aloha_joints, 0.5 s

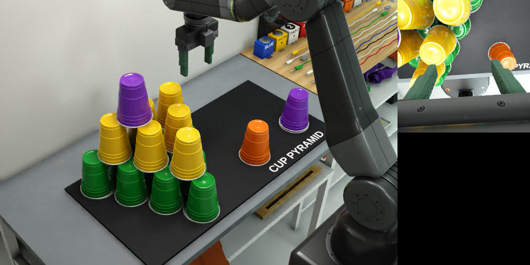R joints -1 41 62 0 77 1, 648 -49 353, -1 0 -100, 0 -100 0, 79. Torso joints 533. Base. Camera -198 806 1143, 53 -55 -65, -70 -71 2
[-0.025, 0.723, 1.077, 0.005, 1.345, 0.021, 0.72, 0.533, 0.000, 0.000, 0.000]

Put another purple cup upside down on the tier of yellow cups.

[0.159, 0.753, 1.192, 0.000, 1.201, -0.161, 0.72, 0.533, 0.000, 0.000, 0.000]
